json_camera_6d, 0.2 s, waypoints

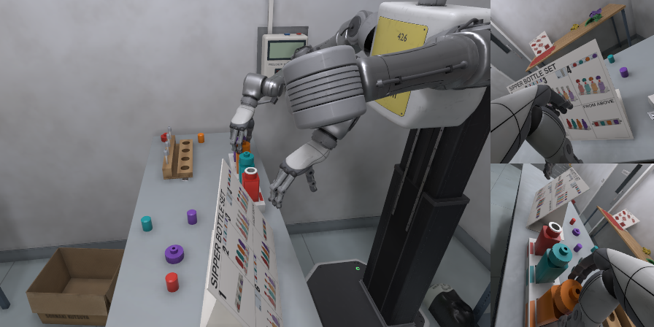R -6 -69 1195, -1 85 53, -51 45 -73, 60, tips 12 12 134, 25 89 135, 7 89 135, -11 43 71. L 127 76 831, 0 86 51, 89 -23 40, 104, tips 9 10 133, 25 -112 135, 6 -113 135, -11 -113 131. Base. Camera 696, 1 -86 -51
{"right": {"position": [-0.006, -0.069, 1.195], "rotation": [0.862, 0.273, -0.427, -0.507, 0.451, -0.735], "gripper": 0.060, "thumb": [0.012, 0.012, 0.134], "index": [0.025, 0.089, 0.135], "middle": [0.007, 0.089, 0.135], "ring": [-0.011, 0.043, 0.071]}, "left": {"position": [0.127, 0.076, 0.831], "rotation": [-0.461, -0.453, 0.763, 0.887, -0.232, 0.398], "gripper": 0.104, "thumb": [0.009, 0.010, 0.133], "index": [0.025, -0.112, 0.135], "middle": [0.006, -0.113, 0.135], "ring": [-0.011, -0.113, 0.131]}, "base": [0.000, 0.000, 0.000]}

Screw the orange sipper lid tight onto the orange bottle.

{"right": {"position": [-0.007, -0.071, 1.195], "rotation": [0.996, 0.049, -0.071, -0.086, 0.514, -0.853], "gripper": 0.060, "thumb": [0.012, 0.013, 0.134], "index": [0.025, 0.089, 0.135], "middle": [0.007, 0.089, 0.135], "ring": [-0.011, 0.043, 0.071]}, "left": {"position": [0.127, 0.076, 0.830], "rotation": [-0.461, -0.454, 0.763, 0.888, -0.233, 0.398], "gripper": 0.104, "thumb": [0.009, 0.010, 0.133], "index": [0.025, -0.112, 0.135], "middle": [0.006, -0.113, 0.135], "ring": [-0.011, -0.113, 0.131]}, "base": [0.000, 0.000, 0.000]}
